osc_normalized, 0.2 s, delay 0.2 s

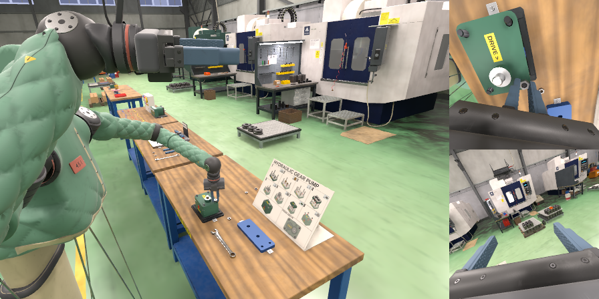R 600 -458 873, 100 3 -7, 2 -99 -11, 110. L 634 307 99, 1 0 -100, 99 -13 1, 16. Base. Camera 539 -869 881, 12 91 -38, 99 -16 -5

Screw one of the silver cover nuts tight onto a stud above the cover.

[0.000, 0.000, 0.000, 0.000, 0.000, 0.000, -1.00, 0.000, 0.003, 0.000, -0.002, 0.001, -0.592, 0.77, 0.000, 0.000, 0.000]
